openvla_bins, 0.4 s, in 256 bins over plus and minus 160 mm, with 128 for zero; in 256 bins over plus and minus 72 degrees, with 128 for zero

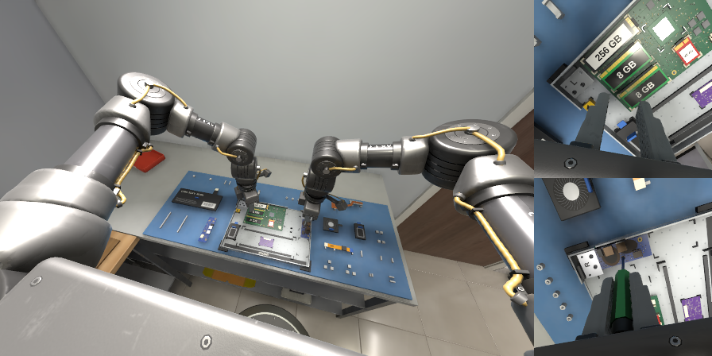R 150 139 655, 0 67 74, -29 71 -64, 16. L -68 107 707, 0 67 74, 37 69 -62, 30. Base. Head 14 48. Camera 695, 0 -67 -74

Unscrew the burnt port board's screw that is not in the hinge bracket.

128 129 129 128 72 66 0 128 128 128 128 128 128 70 128 128 128 128 128
